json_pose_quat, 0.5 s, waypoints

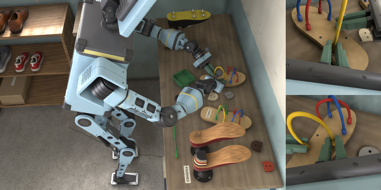R 647 67 42, 66 59 -47, 67 -74 1, 10. L 604 131 39, 58 -65 -49, -75 -66 0, 10. Base. Camera 261 -1198 1440, -4 65 -76, 100 -2 -7
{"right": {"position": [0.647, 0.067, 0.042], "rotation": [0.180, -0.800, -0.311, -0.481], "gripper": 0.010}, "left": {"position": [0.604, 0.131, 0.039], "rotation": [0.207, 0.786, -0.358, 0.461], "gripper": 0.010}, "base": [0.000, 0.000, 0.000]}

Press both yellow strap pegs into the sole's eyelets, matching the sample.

{"right": {"position": [0.645, 0.066, 0.032], "rotation": [0.178, -0.808, -0.312, -0.468], "gripper": 0.000}, "left": {"position": [0.603, 0.132, 0.030], "rotation": [0.206, 0.791, -0.360, 0.450], "gripper": 0.000}}
